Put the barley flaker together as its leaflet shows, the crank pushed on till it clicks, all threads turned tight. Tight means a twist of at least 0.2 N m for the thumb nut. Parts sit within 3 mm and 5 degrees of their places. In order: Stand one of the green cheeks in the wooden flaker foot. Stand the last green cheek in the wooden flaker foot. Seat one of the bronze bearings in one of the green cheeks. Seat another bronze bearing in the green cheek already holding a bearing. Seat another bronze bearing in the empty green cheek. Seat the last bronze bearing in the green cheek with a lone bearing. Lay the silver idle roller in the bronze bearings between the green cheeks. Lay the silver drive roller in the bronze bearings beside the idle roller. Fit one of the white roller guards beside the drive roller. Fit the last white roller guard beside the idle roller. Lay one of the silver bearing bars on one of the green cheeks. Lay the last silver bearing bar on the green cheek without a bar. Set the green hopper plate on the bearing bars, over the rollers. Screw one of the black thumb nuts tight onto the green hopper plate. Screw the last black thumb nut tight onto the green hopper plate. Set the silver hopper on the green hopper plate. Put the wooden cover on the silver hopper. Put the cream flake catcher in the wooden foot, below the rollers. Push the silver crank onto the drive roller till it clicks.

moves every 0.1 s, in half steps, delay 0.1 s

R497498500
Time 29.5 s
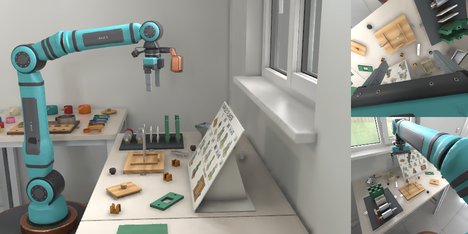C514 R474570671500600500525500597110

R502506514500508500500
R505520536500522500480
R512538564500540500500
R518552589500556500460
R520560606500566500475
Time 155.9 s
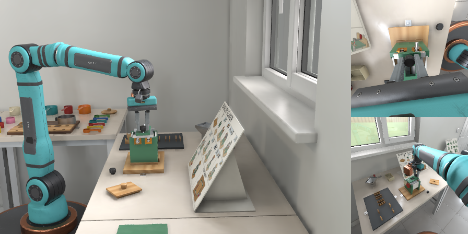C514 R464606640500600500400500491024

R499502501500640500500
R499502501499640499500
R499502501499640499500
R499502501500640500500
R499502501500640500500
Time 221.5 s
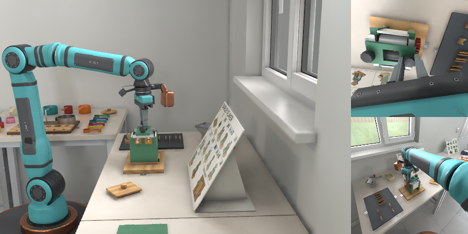C514 R464607663500600500474500596024

R499496501500638500500
R499496501500638500500
R499496501500638500500
R499496501500638500500
R499496501500638500500
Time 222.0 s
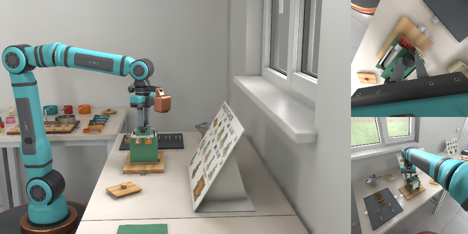C514 R464607663500600500568500573024

R499496501500638500500
R499496501500640500500
R499496501500640500500
R499496501500640500500
R499496501500638500500
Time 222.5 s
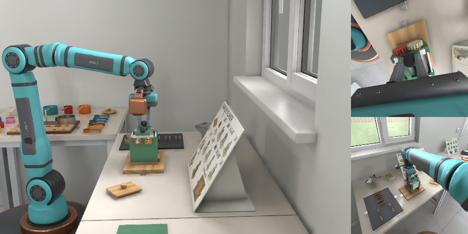C514 R464607662500600500598500480024

R499496501500638500500
R499496501500638500500
R499498501500638500500
R499498501500632500500
R499496501500594500500
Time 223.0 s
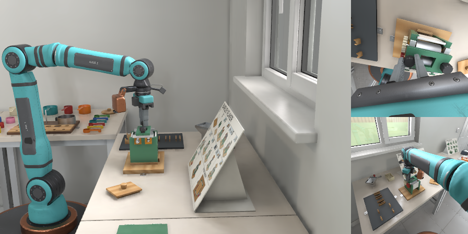C514 R463607663500600500535500407024

hold
hold
hold
hold
R500496500500500500510
hold
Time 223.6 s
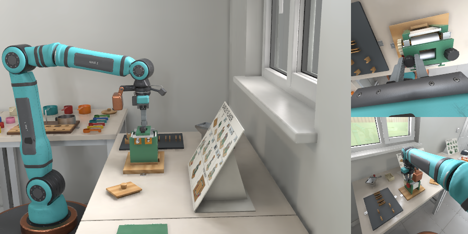C514 R463607663500600500505500400024

hold
hold
R497500500500494500500
R497500500500456500500
R497498500499412499500
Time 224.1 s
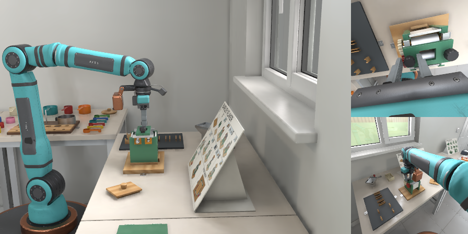C514 R464607662500600500507500400034

R499498501499378499500
R499498501500366500500
R499498501500362500500
R497498500500362500500
R497498500499362499500
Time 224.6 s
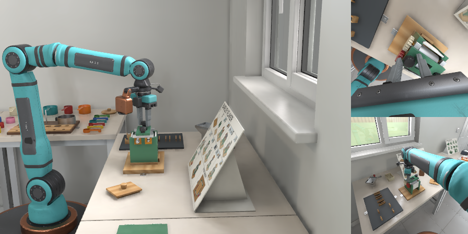C514 R464607663500600500581501442034

R497498500499364499500
R499498501500362500500
R499498501500362500500
R499498501500362500500
R497498500500364500500
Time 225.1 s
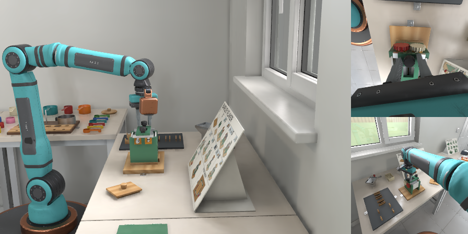C514 R464607663499600500593501538034

R497496500500364500500
R497498500501362499500
R499498501501362499500
R499498501501362499500
R499498501500364500500
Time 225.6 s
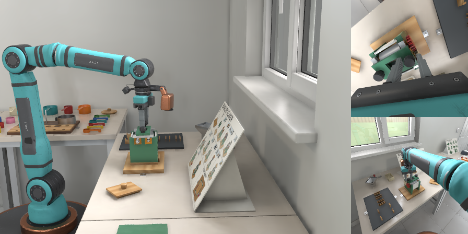C514 R464607663500600500518500598034

R497498500500364500500
R497498500500362500500
R497498500500362500500
R499498499500362500500
R500498500500370500500
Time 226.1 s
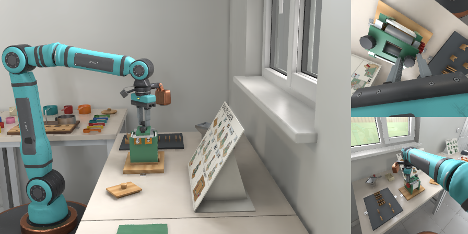C514 R463607663500600499426500567034

R500498500500408500500
hold
R497498500501484501500
hold
hold
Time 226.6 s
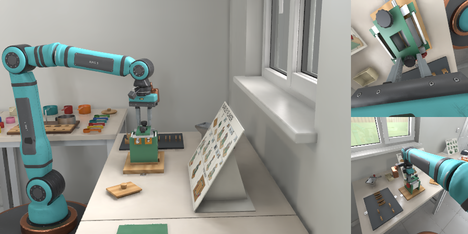C514 R464607663500600500403500522034

hold
R499496501500502500465
hold
hold
R499496501
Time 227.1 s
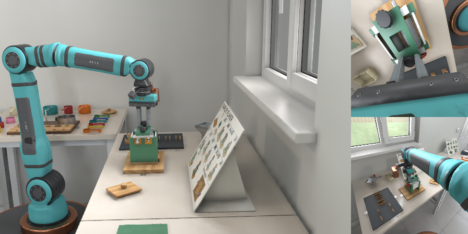C514 R464607662499600500403499523025

R499496501499524499500
R499496501499566499500
R499496501499608499500
R499496501499630499500
R499496501499636499500
R499496501499636499500
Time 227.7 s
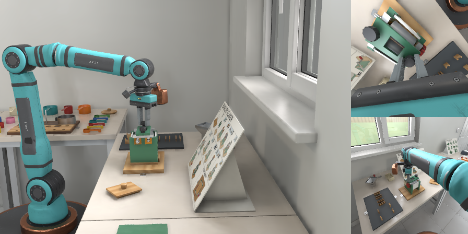C514 R463607663499600500425500567025

R499496501499636499500
R499496501499638499500
R499496501499638499500
R499496501499638499500
R499496501499638499500
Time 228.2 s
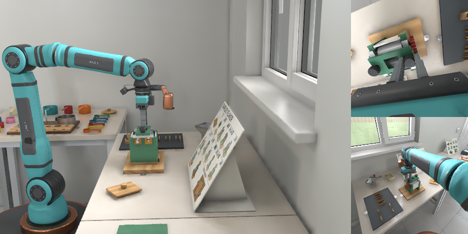C514 R463607663500600500516500599025

R499496501499638499500
R499496501500638500500
R499496501500636500500
R499496501500638500500
R499496501500638500500
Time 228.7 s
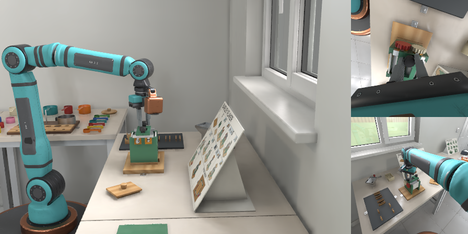C514 R464607663500600500592500539025

R499496501500638500500
R497496500500640500500
R497496500500640500500
R497496500500640500500
R497496500501640501500
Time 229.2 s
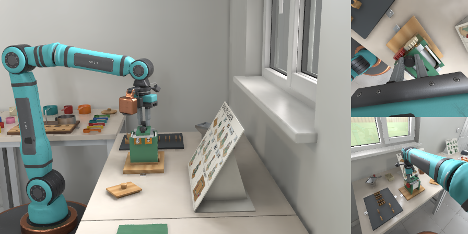C514 R464607663500600500583499444024

R497496500501640501500
R497496500500616500500
R499496501500572500500
hold
hold
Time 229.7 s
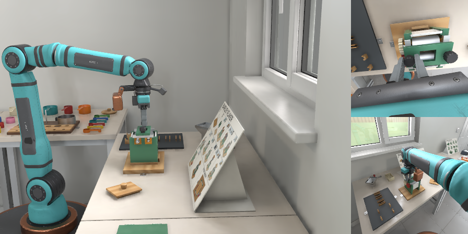C514 R463607663500600499509499400025

hold
hold
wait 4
R497496500500502500511
hold
hold
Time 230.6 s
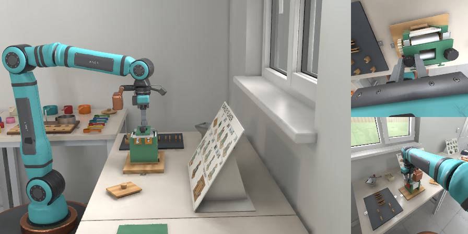C514 R464607663499600500506500400034

R499498501
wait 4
R499500499
hold
hold
hold
